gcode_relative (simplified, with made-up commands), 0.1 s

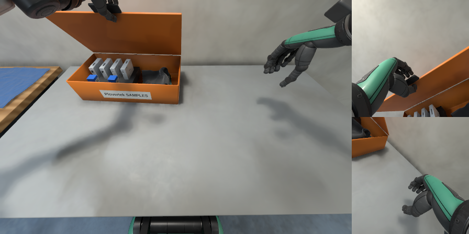R 504 -299 162, -1 0 -100, 99 14 -1, 52, tips 14 14 124, 21 80 125, 4 80 125, -13 81 121, -28 83 109. L 645 179 284, 69 -5 -72, -72 6 -69, 29, tips 15 -25 124, 21 -68 125, 4 -68 125, -12 -70 122, -27 -71 109. Base. Head 0 38. Camera 198 0 368, 60 0 -80, 0 -100 0

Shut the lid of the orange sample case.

T1 G91 G1 X0.0 Y0.0 Z0.0 A0.0 B0.0 C0.0 S51.4
T2 G91 G1 X-4.9 Y0.4 Z-1.4 A0.0 B-0.3 C0.0 S28.6
